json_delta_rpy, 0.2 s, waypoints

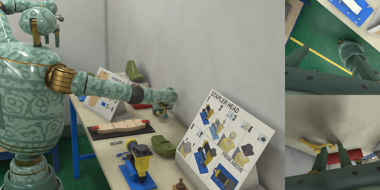R 687 -184 18, 26 65 -71, -93 36 -1, 26. L 404 427 332, 0 0 -100, 0 -100 0, 110. Base. Camera -712 -1640 861, 62 70 -35, 75 -66 1

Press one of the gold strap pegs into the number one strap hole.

{"right": {"position": {"x": -0.2, "y": -0.4, "z": 0.2}, "rotation": {"roll": 0.0, "pitch": 0.0, "yaw": -0.1}}, "base": {"forward": 0.0, "left": -0.1, "turn_left": 0.0}}
